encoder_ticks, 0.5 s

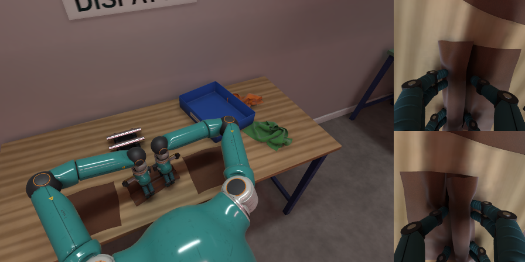R joints 99 57 -67 122 90 -92 -99, 407 -105 23, 0 0 -100, -100 -9 0, 41, tips 0 -29 146, 12 28 147, -12 28 147. L joints 120 41 -87 110 -82 77 99, 402 -4 25, 0 0 -100, 100 9 0, 41, tips 0 30 146, 12 -29 147, -12 -29 147. Torso joints 410. Base. Camera -181 104 977, 58 -37 -72, -53 -85 1
3178,2702,1285,3432,3072,1004,923,41,0,-29,146,12,28,147,-12,28,147,3416,2518,1057,3304,1117,2930,3171,41,0,30,146,12,-29,147,-12,-29,147,410,0,0,2048

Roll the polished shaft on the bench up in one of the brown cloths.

3179,2706,1286,3436,3058,1008,924,100,0,-59,145,12,58,147,-12,58,147,3423,2518,1054,3308,1103,2931,3178,100,0,59,146,12,-58,147,-12,-58,147,410,0,0,2048
